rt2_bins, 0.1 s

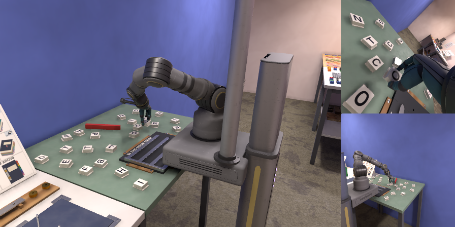R 415 -93 58, 0 1 -100, 0 -100 -1, 20, tips 13 17 104, 13 61 105, 5 37 54. Base. Camera -244 995 587, 41 -84 -35, -90 -44 3

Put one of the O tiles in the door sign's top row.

0 128 128 128 128 128 128 240 129 131 127 128 126 127 128 128 128 107 128 128
